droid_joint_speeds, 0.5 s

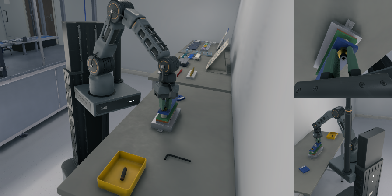R joints -14 22 108 0 50 33, 482 107 115, 1 0 -100, -32 -95 0, 19. Torso joints 500. Base. Camera 1076 -477 520, -71 57 -41, 60 79 6

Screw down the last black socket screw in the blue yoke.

[0.03, 0.06, -0.09, 0.00, 0.03, -0.03, 0.80, 0.000, 0.000, 0.000, 0.000]
